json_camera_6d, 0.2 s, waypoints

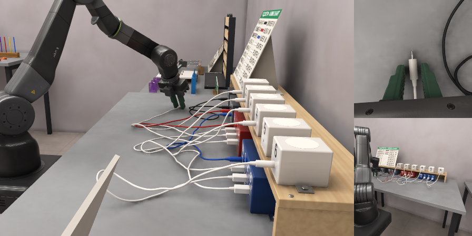R 9 -52 1390, 24 75 61, 83 17 -54, 23. Base. Camera 362, 1 -96 -28
{"arm": {"position": [0.009, -0.052, 1.390], "rotation": [0.508, -0.635, 0.582, 0.827, 0.168, -0.537], "gripper": 0.023}, "base": [0.000, 0.000, 0.000]}

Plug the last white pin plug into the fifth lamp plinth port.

{"arm": {"position": [0.009, -0.052, 1.390], "rotation": [0.508, -0.635, 0.582, 0.826, 0.169, -0.537], "gripper": 0.008}, "base": [0.000, 0.000, 0.000]}
